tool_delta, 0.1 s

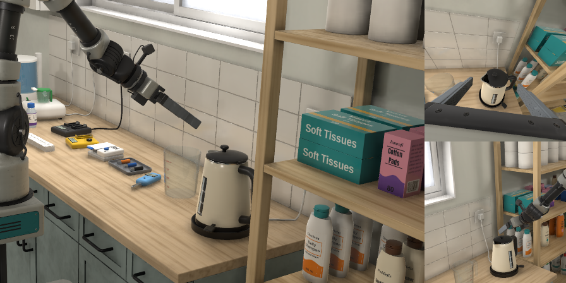R -43 458 1846, 76 59 27, 35 -3 -93, 128. Camera 785, 2 27 96, 100 -6 0

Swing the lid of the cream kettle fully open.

R491503532496497507500
